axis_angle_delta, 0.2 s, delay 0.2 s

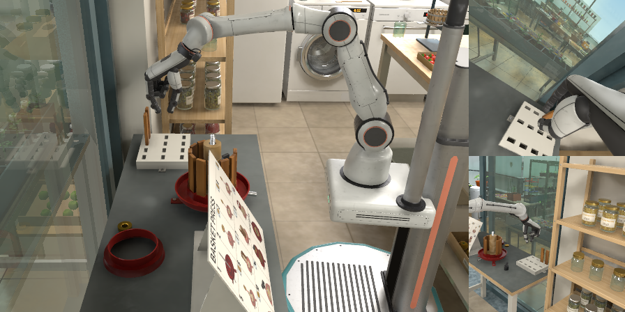R 749 7 207, -1 0 -100, 99 11 -1, 6, tips 21 46 177, 22 87 179, 9 62 105, -14 57 94, -31 56 84. Base. Camera 388 1469 870, 7 -87 -49, -99 -10 2

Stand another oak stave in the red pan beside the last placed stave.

position: 6.9 -5.7 -1.1; rotation: -0.31 0.69 0.65 2.4; gripper: 0.7; thumb: -0.1 0.0 0.0; index: 0.0 0.0 0.0; middle: 0.0 0.0 0.0; ring: 0.0 0.0 0.0; little: 0.0 0.0 0.0
